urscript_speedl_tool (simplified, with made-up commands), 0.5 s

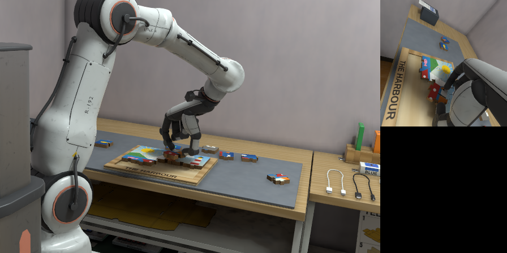R -4 382 1213, -1 100 1, -69 -1 72, 23, tips 24 37 155, 24 98 157, 9 64 89, -14 61 80, -31 59 73. Base. Camera 434, 2 24 97, 100 -8 0

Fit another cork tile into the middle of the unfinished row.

speedl(in_tool([0.048, 0.053, 0.026, 0.03, 0.02, -0.87]), a=5)
rq_move(240)
set_thumb([0.000, 0.000, 0.000])
set_index([0.000, 0.000, 0.000])
set_middle([0.000, 0.000, 0.000])
set_ring([0.000, 0.000, 0.000])
set_little([0.000, 0.000, 0.000])
set_base([0.000, 0.000, 0.000])
